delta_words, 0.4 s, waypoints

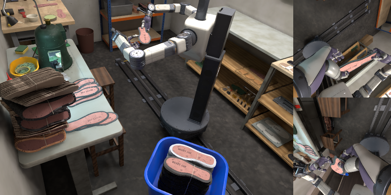R 9 780 1779, -19 -1 -98, -14 99 1, 0, tips 15 38 124, 21 54 125, 4 51 125, -13 48 122, -27 50 110. L -27 793 1604, 77 -5 63, 9 -98 -20, 47, tips 15 -15 125, 21 -78 126, 4 -78 126, -12 -78 121, -28 -80 109. Base. Camera 1706, 4 65 76, 100 -6 0

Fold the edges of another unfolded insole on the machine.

R right 13 up 1 near 3 ccw 8t501513496i499493497m500498499r501498499l500501500 L right 5 down 1 away 4 cw 1 close 1t500500500i500499500m500500500r500500500l500500500 B500500500
